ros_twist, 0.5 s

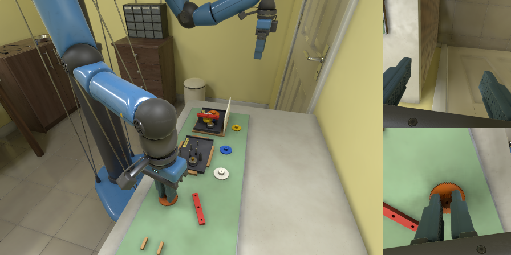R 473 -399 884, 0 0 -100, -99 17 0, 15. L 595 226 1061, 0 0 -100, 0 100 0, 94. Base. Camera 642 -655 1312, -30 74 -60, 93 36 -2

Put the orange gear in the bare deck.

right_twist: {linear: {x: 0.004, y: 0.079, z: 0.094}, angular: {x: 0.00, y: 0.01, z: -0.10}}
right_gripper: {position: 0.008}
left_twist: {linear: {x: 0.000, y: 0.000, z: 0.000}, angular: {x: 0.00, y: 0.00, z: 0.00}}
left_gripper: {position: 0.094}
cmd_vel: {linear: {x: 0.000, y: 0.000}, angular: {z: 0.000}}
